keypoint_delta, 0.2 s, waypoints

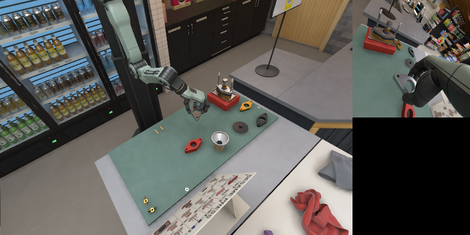R 42 664 679, 0 100 -8, 100 0 4, 49, tips 20 21 149, 31 89 150, 8 89 150, -13 51 68. Base. Camera 1685, -7 72 69, 100 10 0

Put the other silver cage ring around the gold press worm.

R531485539518500497488500507t504541488i498479495m499478493r500500500 B500500500
